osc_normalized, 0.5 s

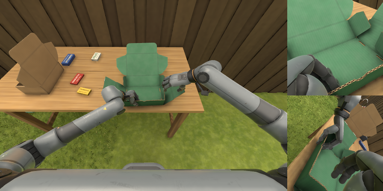R 529 -162 140, 28 3 -96, 11 99 6, 58, tips 17 10 123, 27 84 124, 6 85 124, -16 86 121. L 495 43 41, -19 -43 -88, -98 8 17, 0, tips 16 -41 122, 24 -55 122, 6 -57 123, -13 -57 120. Base. Head 0 54. Camera 121 0 644, 59 0 -81, 0 -100 0

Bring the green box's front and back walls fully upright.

[0.490, 0.098, -0.052, 0.057, -0.276, 0.035, 0.09, 0.000, 0.067, -0.002, -0.005, -0.047, 0.000, 0.000, -0.022, 0.000, 0.001, -0.028, 0.000, 0.017, 0.002, 0.003, -0.005, 0.117, -0.003, 1.00, 0.000, 0.000, 0.000, 0.000, 0.000, 0.000, 0.000, 0.000, 0.000, 0.000, 0.000, 0.000, 0.000, 0.000, 0.000, 0.000, 0.000]
